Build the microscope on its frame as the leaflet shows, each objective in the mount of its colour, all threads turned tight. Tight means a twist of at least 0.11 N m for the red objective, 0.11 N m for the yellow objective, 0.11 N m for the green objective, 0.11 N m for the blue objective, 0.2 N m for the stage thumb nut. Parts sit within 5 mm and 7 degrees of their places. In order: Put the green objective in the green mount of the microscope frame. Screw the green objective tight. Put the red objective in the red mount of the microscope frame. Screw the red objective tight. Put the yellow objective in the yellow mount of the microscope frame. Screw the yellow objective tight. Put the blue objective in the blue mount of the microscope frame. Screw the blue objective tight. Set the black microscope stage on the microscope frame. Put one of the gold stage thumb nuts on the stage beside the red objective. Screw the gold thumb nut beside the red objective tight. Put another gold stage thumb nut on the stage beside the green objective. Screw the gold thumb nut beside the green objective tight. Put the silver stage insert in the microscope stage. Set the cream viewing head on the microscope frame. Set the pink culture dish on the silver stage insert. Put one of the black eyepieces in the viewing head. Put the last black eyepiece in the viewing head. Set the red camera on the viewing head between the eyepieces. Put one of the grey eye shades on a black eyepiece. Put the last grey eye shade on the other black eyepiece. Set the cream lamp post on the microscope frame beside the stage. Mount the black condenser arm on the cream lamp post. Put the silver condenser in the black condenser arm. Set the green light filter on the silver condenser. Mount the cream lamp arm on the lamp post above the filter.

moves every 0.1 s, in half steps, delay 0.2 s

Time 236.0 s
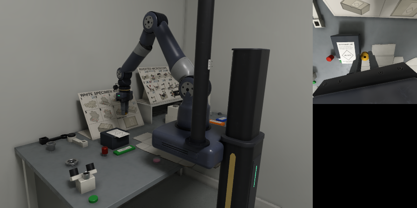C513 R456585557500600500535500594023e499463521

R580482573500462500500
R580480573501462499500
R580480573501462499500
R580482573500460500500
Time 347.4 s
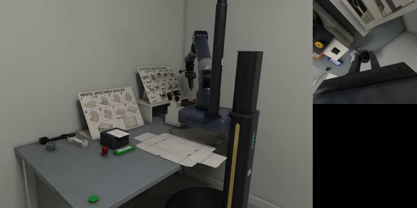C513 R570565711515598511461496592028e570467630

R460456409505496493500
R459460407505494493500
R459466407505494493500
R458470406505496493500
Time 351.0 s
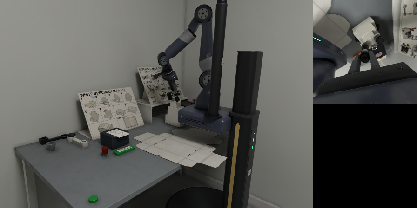C513 R527558610534587537444487582028e562444573

R513532515
R511526512
R508520509
R507516507
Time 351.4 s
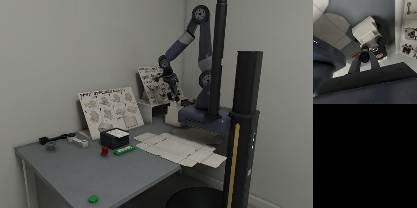C513 R529563612534587537444487582028e558445575

R510518508
R511522509
R509522510
R508518509499500499500
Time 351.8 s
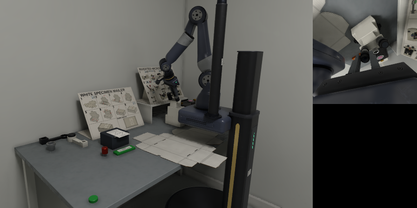C513 R531568614534587537444487582028e554446577

R505510506
hold
hold
R503500500500500500510
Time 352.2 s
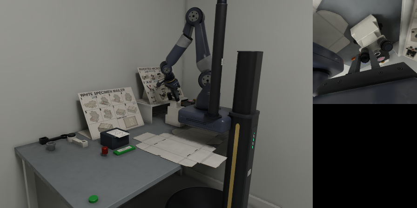C513 R532571615534587536443488582028e552447579

R503500500500500500508
hold
hold
hold
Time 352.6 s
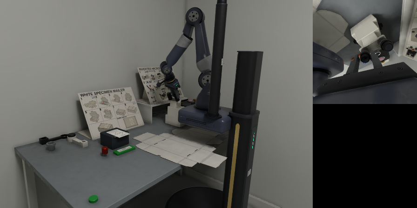C513 R532571615534587536443488582036e552447579

hold
R493480493
R483462481
R469464463498504504500
R456478448496508504504
R440492431494510505500
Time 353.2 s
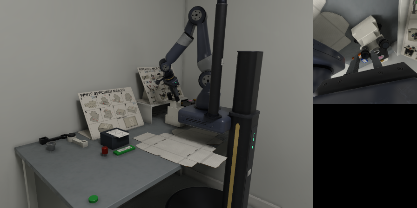C513 R528565611534587536445488582036e556446576

R430506417491510508506
R428514412491512508500
R429518413492512510509
R429522413491512511500
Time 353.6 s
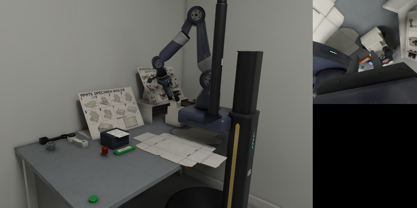C513 R514565594532590529452489587036e549447572

R428524412491512511505
R428526414491510508500
R429526416492510510500
R429528413491512511500
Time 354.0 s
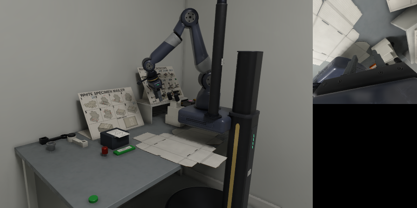C513 R498570575528593522459491591047e538452567

R430528415491512511500
R429528416494512511500
R429530416494512511500
R428532414492512512500
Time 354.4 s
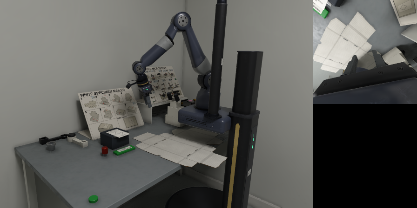C513 R483576556523596515468493594047e527458560

R429532419492512512500
R429532419494512511500
R429534416494512511500
R430536417494510511500
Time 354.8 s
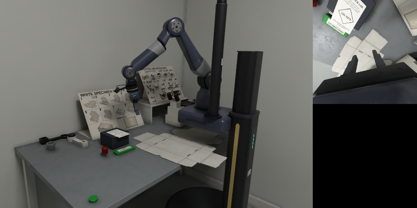C513 R468583537517598509477495597047e517467551

R430538420494510511500
R429540419495512513500
R430540420495512513500
R432544422495512513500
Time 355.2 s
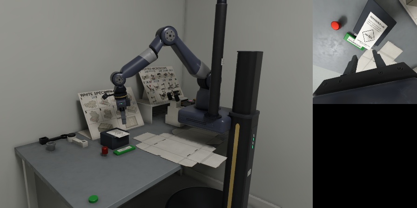C513 R452591519510599504485497599047e508480542

R436546426495512513500
R445548437497510511500
R457546453497506508500
R474534475
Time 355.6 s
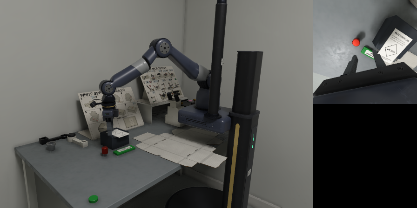C513 R439601503502600501494499600047e501496534

R489520491
hold
hold
R501498501
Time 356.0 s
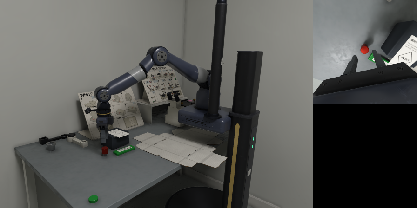C513 R435606499501600500495500600047e499502532

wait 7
R503498500
hold
hold
hold
R501520501
R501540501
R501548501
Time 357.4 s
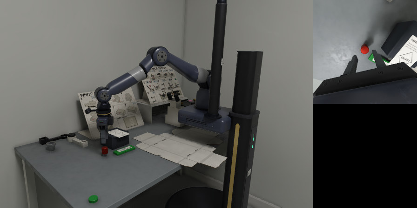C513 R435607499500600500495500600047e499503532

R500544500
R503536500
R503526500
R500514500
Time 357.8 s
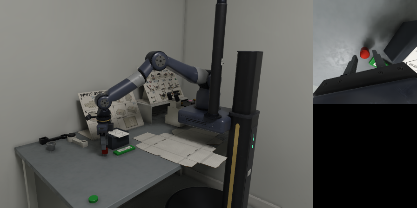C513 R435617499500600500495500600047e497510531

R500504500
hold
R503498500500500500496
hold
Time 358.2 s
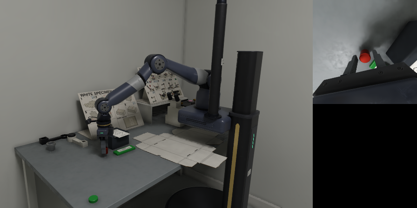C513 R435620499500600500495500600047e496511530

R501498501500500500496
hold
R501498501499500501496
hold
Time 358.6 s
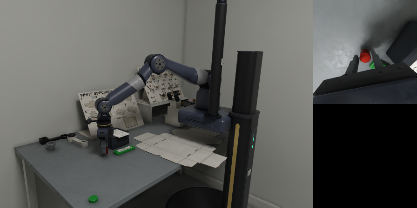C513 R435620499500600500495500600039e496511530

R501498501500500500496
hold
R503498500500500500496
hold
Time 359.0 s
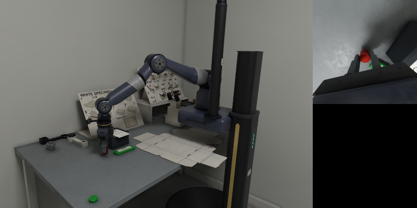C513 R435620499500600500495500600031e496511530

hold
R501498501
R501498501500500500496
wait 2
R503470503
R504438504
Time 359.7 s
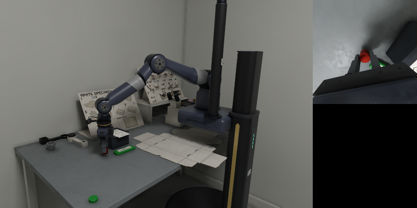C513 R435620499500600500495500600030e497511530

R512410513
R520400525
R529400538
R539404549
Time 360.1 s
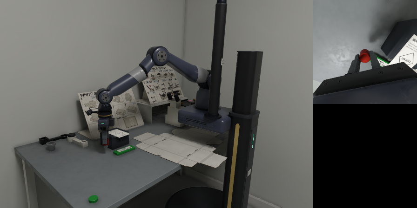C513 R437603502500600500495500600030e501497533

R547414557
R549422563
R552428569
R556434573
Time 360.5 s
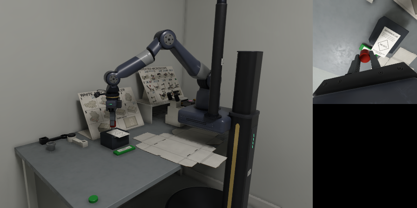C513 R446584513500600499495501600030e511477542

R561438577
R561442579
R561448579
R561452579
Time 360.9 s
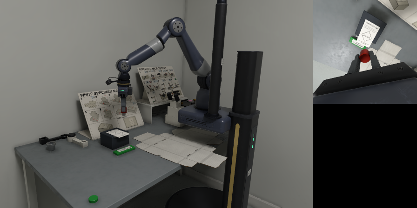C513 R459570530500600499495501600030e524461552

R564456582
R565458587
R565462584
R565464584
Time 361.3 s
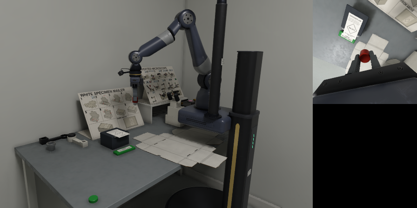C513 R472561548500600499495501600030e539451562

R567466585
R565470587
R568472590
R568474590
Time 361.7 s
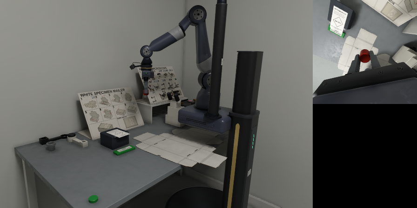C513 R486554566500600499495501600030e555446569

R568476590
R568480590
R568482590
R568484590
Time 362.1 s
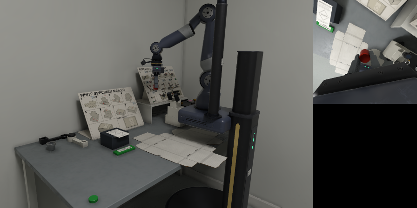C513 R500549585500600499495501600030e570444571

R569488591
R569494591500500497500
R568498592
R569502594
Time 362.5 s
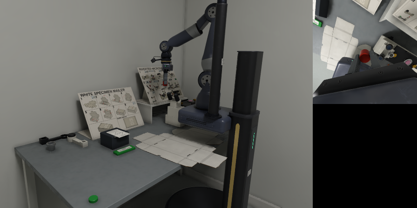C513 R515546604500600499495501600030e577443568

R569512591
R565522587
R552534572
R537542553
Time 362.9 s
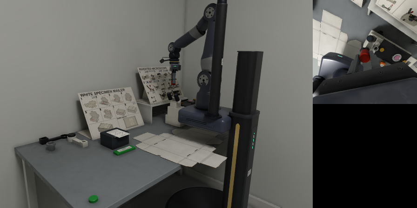C513 R529549623500600499495501600030e575443570

R521536529
R508520512
R501508504
hold
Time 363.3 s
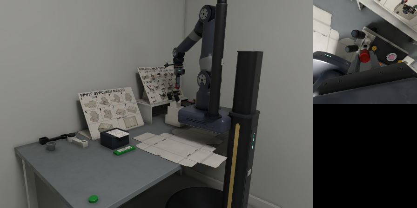C513 R534556630500600499495501600030e571444576

hold
R500498500
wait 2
R500500500
hold
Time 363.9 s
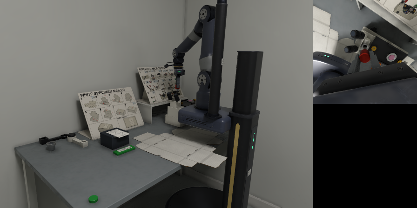C513 R534556630500600499495501600030e571444576

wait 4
R500520500
R500540500
R499544501
R500536500
R500526500
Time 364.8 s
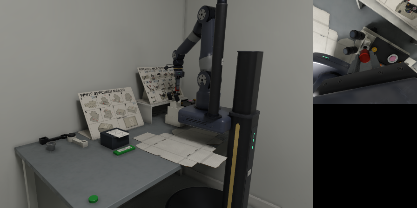C513 R534562630501600499495501600030e568444581

R501518501
R503518500
R501520499
R500520500
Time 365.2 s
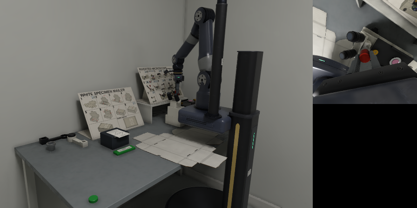C513 R534568630501600499495501600030e565445585

R500516500
R500508500
hold
hold
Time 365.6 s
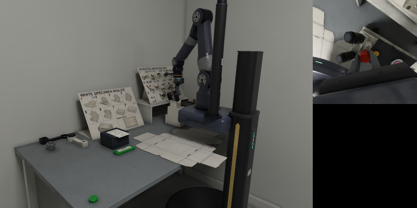C513 R534571630500600500495501600030e564446587

R500502500
R500500500500500500510
R500500500500500500508
hold
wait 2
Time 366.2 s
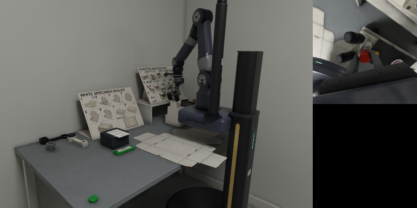C513 R534571630501600500495500600038e564446587

hold
R501472499500502500500
R504444502500506500503
R514426509501518501500
R523420520501530501504
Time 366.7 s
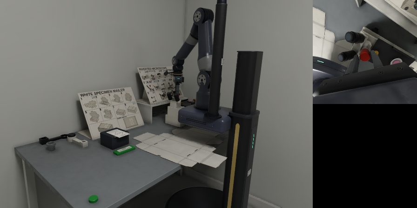C513 R534565630500600500497500600038e567445583

R537426529500536503500
R549434536500538503500
R557444542499538501500
R564454544500538500503
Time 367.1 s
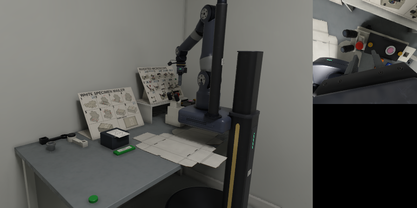C513 R542549636498600500522500598042e574443573

R570464542501538501500
R576474539501538501500
R579492533501536501500
R581510526503536500504
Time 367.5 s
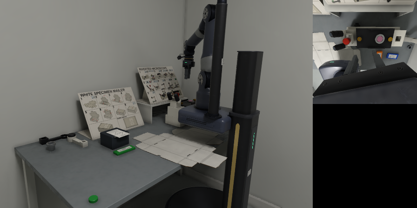C513 R557541645497600501549501587045e575443571

R583528519503538500500
R577542514500538500500
R573550512500536500500
R572554513503536500500
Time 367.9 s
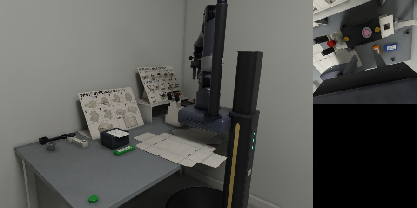C513 R574546650496600503571501570049e576444576

R571554516503536500500
R573554520503538500500
R570554526503538500500
R568554527501538499500
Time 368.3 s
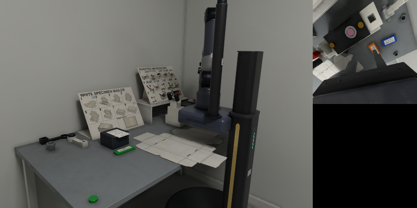C513 R590557654496600505588501548049e579445587

R568552530501536499500
R568550533504536499500
R565550536504538499500
R563550540503538500500
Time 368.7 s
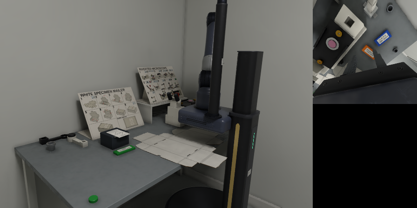C513 R605569661498600508598500522049e587449600

R562550544503536500500
R559550547501536499500
R554550548503538497500
R550552552504538499500
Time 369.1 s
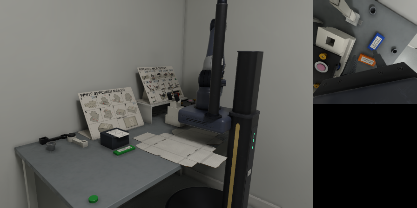C513 R618580670500600509600501493049e596457614

R545554556504536499500
R543554559503538497500
R537554558503538497500
R531556561501536499500
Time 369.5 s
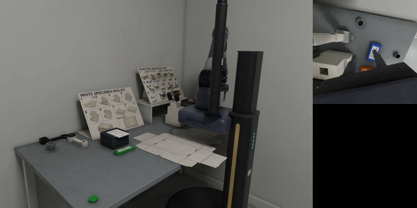C513 R628592682504599511594500465049e603469626

R527556562501536499500
R521558562503536497500
R513554553504530499500
R508546541503522497500
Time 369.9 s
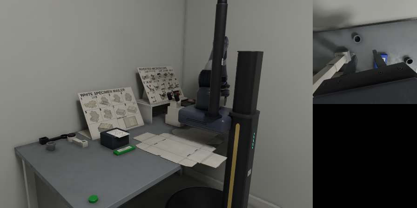C513 R634605696508599510581500441049e607483638

R504530526501512499500
R501516510
R500506500
hold
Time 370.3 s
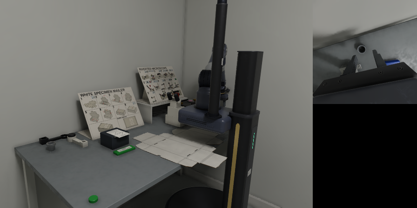C513 R636612702509599510574500433049e608492643

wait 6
R499498499
hold
hold
hold
hold
hold
R498514510
R498532521
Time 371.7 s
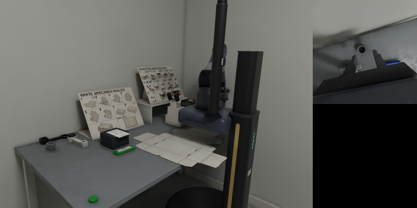C513 R636613702509599510574500433049e608492643

R499542517
R500542508
R500536503
R500526500
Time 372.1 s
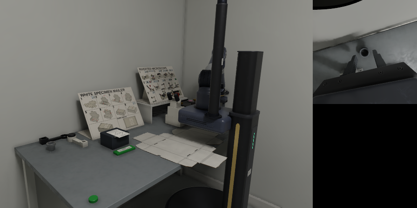C513 R636620705509599510574500433049e609500647

R499514499
hold
hold
R500498497500500500496
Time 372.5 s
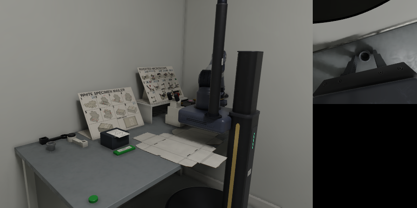C513 R635625706509599510574500433049e609503648

hold
R499498499500500500496
hold
R499498499501500499496
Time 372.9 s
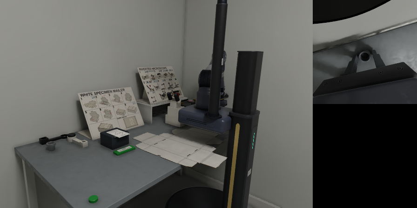C513 R636625706509599510574500433041e609503648

hold
R499498499500500500496
hold
R499500499500500500496
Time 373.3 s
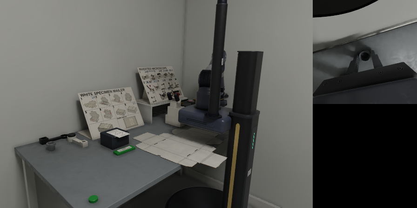C513 R635625706510599510574500433033e609502648

hold
hold
hold
R499474493500500500496
R499448484
